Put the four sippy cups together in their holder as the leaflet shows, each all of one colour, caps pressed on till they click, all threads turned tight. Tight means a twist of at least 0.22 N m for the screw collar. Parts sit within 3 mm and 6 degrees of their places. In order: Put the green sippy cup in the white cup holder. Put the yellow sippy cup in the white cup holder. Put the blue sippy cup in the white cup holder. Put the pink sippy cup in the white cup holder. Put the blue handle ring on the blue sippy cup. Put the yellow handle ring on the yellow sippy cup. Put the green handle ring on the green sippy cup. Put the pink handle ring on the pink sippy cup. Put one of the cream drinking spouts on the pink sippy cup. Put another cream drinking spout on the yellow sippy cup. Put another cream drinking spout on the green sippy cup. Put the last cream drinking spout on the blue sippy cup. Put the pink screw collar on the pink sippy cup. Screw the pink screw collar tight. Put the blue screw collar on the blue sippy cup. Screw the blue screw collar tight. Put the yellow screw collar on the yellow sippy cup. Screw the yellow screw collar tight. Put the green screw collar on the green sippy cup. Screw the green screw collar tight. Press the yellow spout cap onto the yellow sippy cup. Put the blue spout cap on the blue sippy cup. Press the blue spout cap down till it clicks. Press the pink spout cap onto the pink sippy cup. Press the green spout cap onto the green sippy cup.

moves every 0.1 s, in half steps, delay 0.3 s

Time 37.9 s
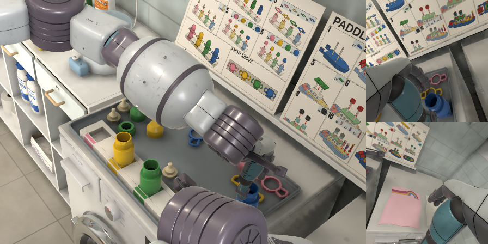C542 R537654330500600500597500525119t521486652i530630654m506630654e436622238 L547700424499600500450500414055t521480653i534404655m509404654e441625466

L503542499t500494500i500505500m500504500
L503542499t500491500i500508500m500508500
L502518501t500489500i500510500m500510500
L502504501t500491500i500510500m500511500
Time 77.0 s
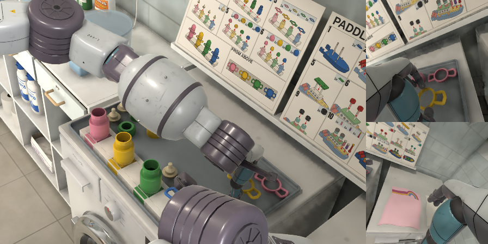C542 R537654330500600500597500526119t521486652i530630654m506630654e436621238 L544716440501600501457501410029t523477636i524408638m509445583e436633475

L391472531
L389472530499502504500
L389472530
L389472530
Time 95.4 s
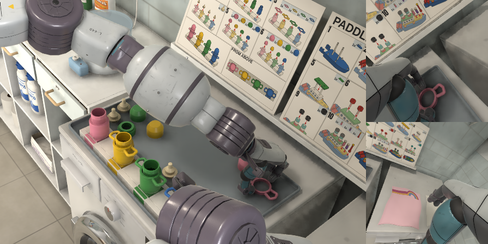C542 R537654330500600500597500526119t521486652i530630654m506630654e436622238 L560728446500600500418500443030t523477639i524407641m509446591e438631472

L501508498t500498500i500501500m500500497
Lt500498500i500501500
L500510500m500500496
Lm500500496
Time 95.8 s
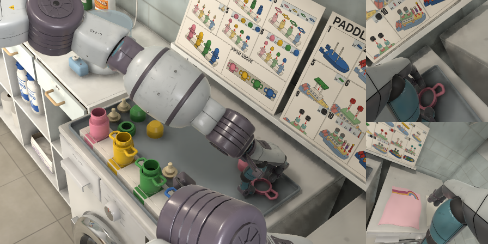C542 R537653331500600500597500526119t521486652i530630654m506630654e436622238 L560729446500600500418500443030t523477637i524408639m509446592e438631472

Lt500498499i500501500m500500496
hold
L501504498m500499497
L499496497t501499499i500501500
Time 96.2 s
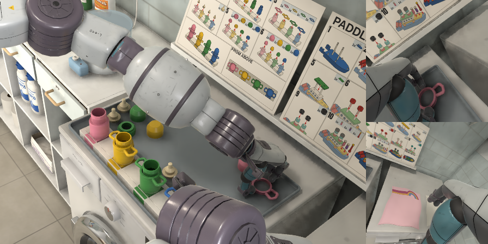C542 R537654331500600500597500526119t521486652i530630654m506630654e436622238 L560729446500600500418501443028t523476636i524408638m509446585e438632472

L499474497
L496448499
L477426509t500499500i500502499e486440543
L451424516500500500500
L423442526
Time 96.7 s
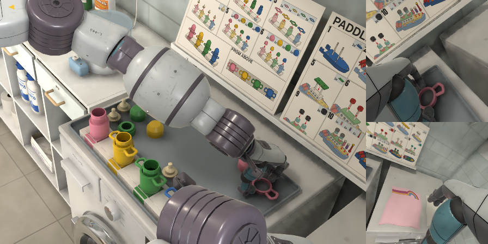C542 R537654331500600500597500526119t521486652i530630654m506630654e436622238 L560728446500600500418500443029t524475635i524407638m509445583e438631472

L404464533
L395480539
L394482538
L392480537
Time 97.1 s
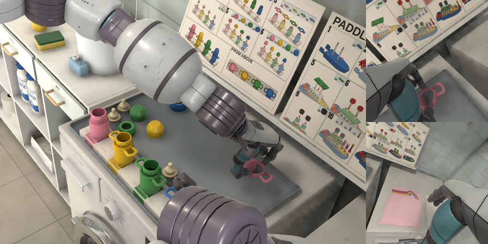C542 R537653330500600500597500526119t521486652i530630654m506630654e436622238 L552714449501600501418502443029t524476635i524408637m509445583e433618485

L390482536
L392480537499502502500e426466576
L394482538
L394480538
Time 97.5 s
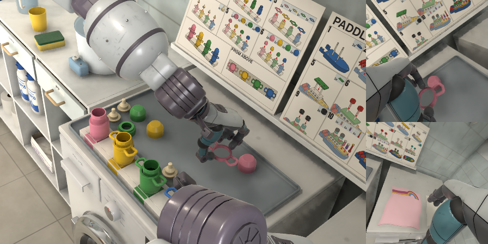C542 R537654331500600500597500526119t521486652i530630654m506630654e436622238 L530709456502600501418502443029t524476635i524408637m509445583e420611504

L392482537499500504500
L392480537
L392480537
L392482537e409486555
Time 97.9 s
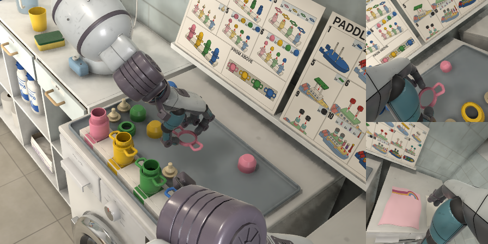C542 R537654331500600500597500526119t521486652i530630654m506630654e436622238 L506704465502600501417502444029t524476635i524408637m509445583e400605522

L392482537e403488553
L394480538501502503500e398494550
L392482537e393502547
L394484538e388506543
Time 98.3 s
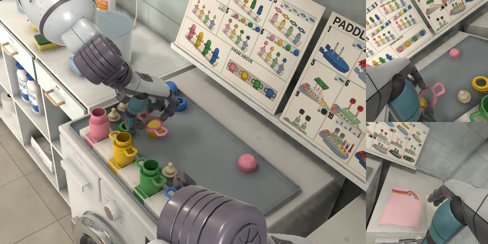C542 R537654331500600500597500526119t521486652i530630654m506630654e436622238 L487701471501600501417501444029t524476635i524408637m509445583e386603531

L398492536e393512535
L425516527e425520523
L460532514e463518512
L485530505
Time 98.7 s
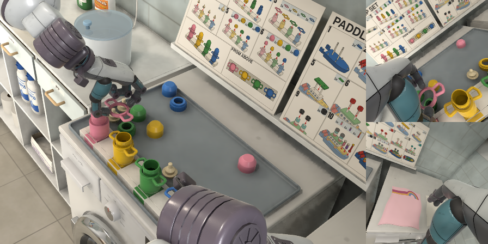C542 R537653331500600500597500526119t521486652i530630654m506630654e436621238 L466696478501600501416502445029t524476635i524408637m509445583e365603541

hold
hold
Lt499499499
hold
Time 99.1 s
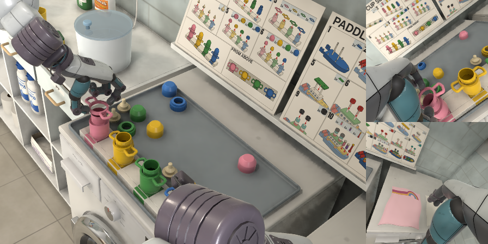C542 R537653331500600500597500525119t521486652i530630654m506630654e436622238 L455701482501600501416501445029t524476635i524408637m509445583e354607544

hold
hold
L502500501
L499500502
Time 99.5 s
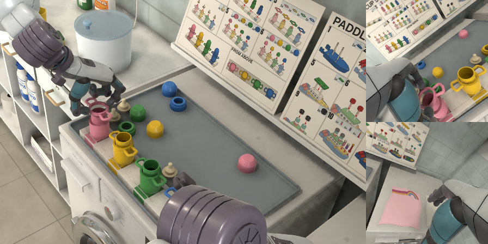C542 R537653331500600500597500526119t521486652i530630654m506630654e436622238 L455701482500600501416501445029t523476635i524408637m509445583e354607544

hold
hold
L500500500
L500502500
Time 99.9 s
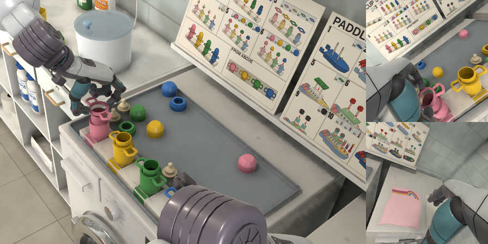C542 R537654331500600500597500526119t521486652i530630654m506630654e436622238 L455701482500600501416501445029t523476635i524408637m509445583e354607544

L499506502
L499512502
L499514502
L500518500
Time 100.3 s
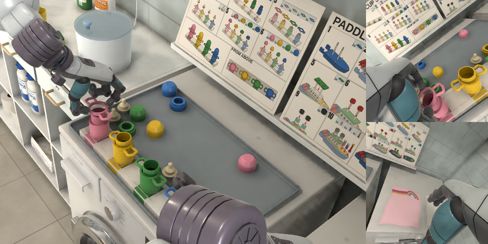C542 R537654331500600500597500526119t521486652i530630654m506630654e436622238 L455701482500600501416501445029t523476635i524408637m509445583e354607544

L500524500t501498500
L500530500e504524501
L500530500e502530501
L500524500t500499500e498524503
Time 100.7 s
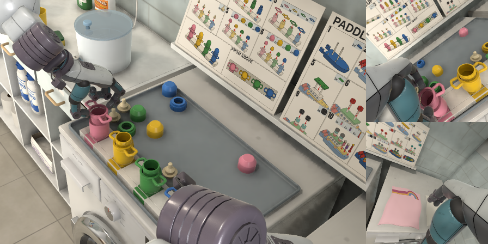C542 R537654331500600500597500526119t521486652i530630654m506630654e436622238 L454704483500600501417501445029t523476635i524408637m509445583e354608544

hold
hold
L500500500
hold
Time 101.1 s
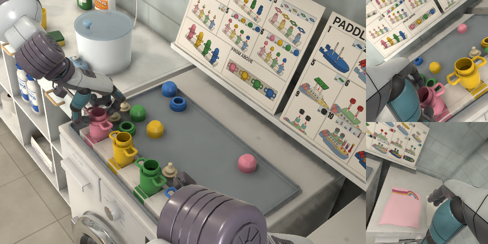C542 R537654331500600500597500526119t521486652i530630654m506630654e436622238 L454710483500600501416500445028t524476635i524408637m509445583e355613544

hold
hold
L500498500t500499500i500501500
Lt500500501i500500501
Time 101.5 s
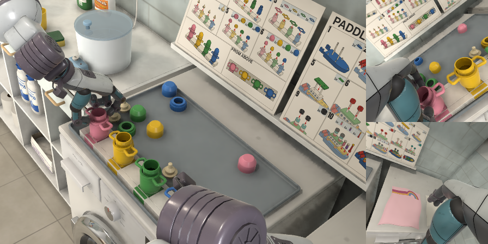C542 R537654331500600500597500526119t521486652i530630654m506630654e436622238 L454710482500600501416501445028t524476635i524408637m509445583e355613544

Lt500501502i500499502
Lt498501502i499499503
L500496500t499502503i499499503
L500484500t498502505i499498504
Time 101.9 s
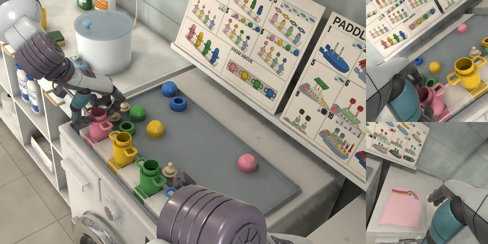C542 R537654331500600500597500526119t521486652i530630654m506630654e436622238 L454709482500600501416501445029t524476636i524408638m509445583e355613544

L500470500t498503504i499498502m500501503
L500462500i500498501m500501506
L498464499t500502501i500498500m500500507
L498478499t502501500m500500506
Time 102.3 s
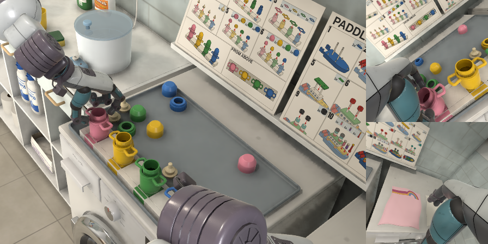C542 R537654331500600500597500526119t521486652i530630654m506630654e436622238 L455707483500600501416501445033t522479640i523405643m509445583e355612544

Lt502501500m500500504
hold
hold
Lm500500501
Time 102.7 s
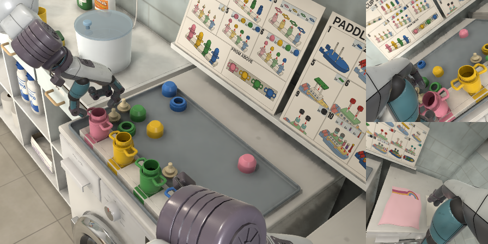C542 R537654331500600500597500526119t521486652i530630654m506630654e436622238 L454701482500600501416501445036t522481642i523403643m509446591e352611545

L502496501t500498497i500502497
L503480509500502500500t501495491i501505492
L506468523500504500500t501492492i502508493
L515476550500510500500t501490495i502509496e456490509
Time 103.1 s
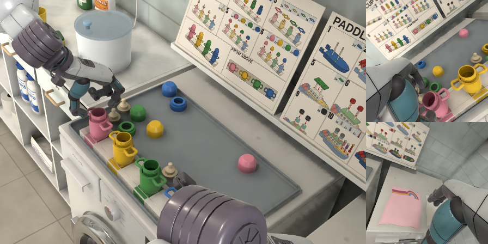C542 R537654331500600500597500526119t521486652i530630654m506630654e436622238 L454702483500600501416500445036t523481642i523403643m509446593e353611545

L522500576500514500500t500490499i501509499e448502509
L526522589500516500500t500498499i500503499m500500499e451510509
L524538583500516500500t500507500i500501500m500499500e465512506
L518560560500512500500t500505500i500501500e489516502
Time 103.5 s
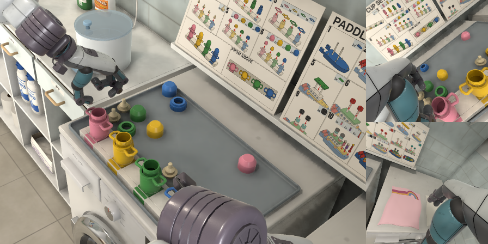C542 R537654330500600500597500526119t521486652i530630654m506630654e436622238 L457697489500600501414501449021t524471633i525413635m509446593e348609545

L512570537498508499500t500499500m500500501e499518502
L505568515
L501554506t500495500
L500530500501500498500t500498500i500502500m500500499
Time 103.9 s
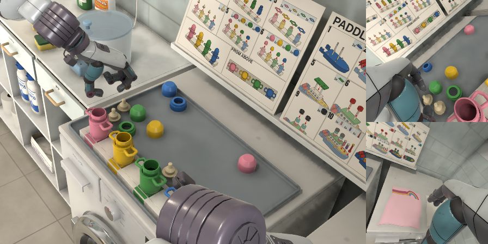C542 R537654331500600500597500526119t521486652i530630654m506630654e436622238 L461706504499600501409500458022t524474633i525416635m509445593e342611546

Lt501492497i501509497m500500497
Lt500499500i500500501m500500499
Lt500499500i500499500m500500501
L500504500t500502502i500499502
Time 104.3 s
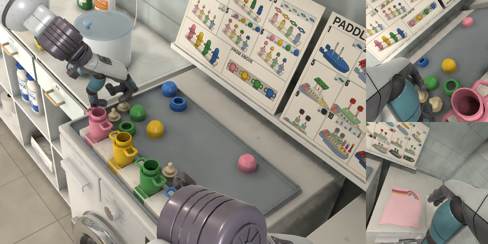C542 R537654331500600500597500526119t521486652i530630654m506630654e436622238 L461715505500600500409500459014t524467633i526420634m509446592e344615546

L501516498t500497501i500504501
L501530498t500496500
L500536500t500495500i501505500
L502532501i501506500e506526499
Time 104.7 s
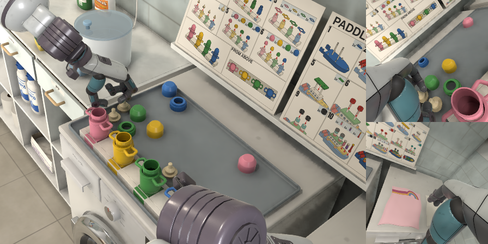C542 R537654331500600500597500526119t521486652i530630654m506630654e436622238 L461716505500600500409500459013t524466633i526420635m509446593e344615546

L500522500t500498500i501506500
Lt500498500i501506500
L500502500t500497500i501506500
Lt500496500i501506500
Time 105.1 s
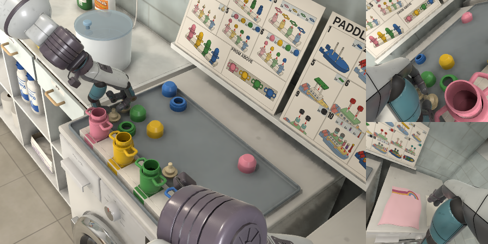C542 R537654331500600500597500525119t521486652i530630654m506630654e436622238 L462722505500600500409500459005t524461634i527427636m509446593e346618546

Lt500500499i500501499
L500496500t500498498i500502498m500500498
L500472500t500496498i500504497m500501496
L499442497
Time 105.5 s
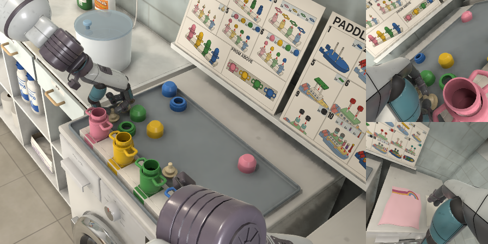C542 R537654331500600500597500526119t521486652i530630654m506630654e436622238 L461723505500600500409500459001t524460634i528432637m509446593e346619546

L497416491t501495499i501505498m500500496
L493406481500504500500m500500496
L490406465500508500500m500500496e480472501
L486412445500512500500m500500496
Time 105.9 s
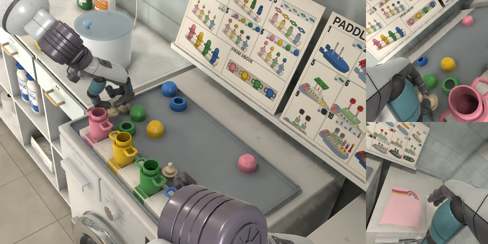C542 R537654331500600500597500526119t521486652i530630654m506630654e436622238 L461716505500600500409500459000t524459633i527432635m509446589e344618546

L481428420502518501500
L478450409501522503500m500500496
L482490426499518502500
L489520455499510502500m500500497
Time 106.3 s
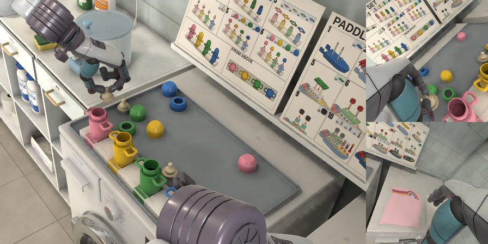C542 R537654331500600500597500526119t521486652i530630654m506630654e436622238 L459697496501600500407501464000t524459633i528432636m509446584e339613547

L494526480m500499498
hold
hold
hold
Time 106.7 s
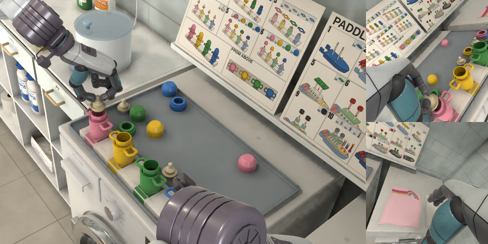C542 R537654330500600500597500525119t521486652i530630654m506630654e436622238 L456695483500600501403500474000t524459633i528432636m509446580e341612547

hold
L500502500500502500500
L502504501
L502508504
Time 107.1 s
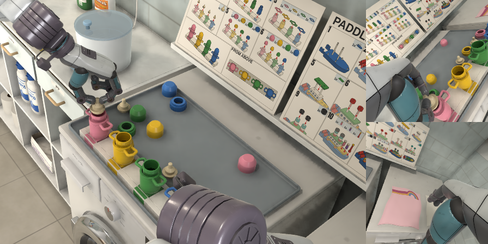C542 R537654331500600500597500526119t521486652i530630654m506630654e436622238 L456696483500600501403500474000t524459633i528432636m509445579e342612546

L502512504
L502520501e504500501
L500518500e506498499
L500510500
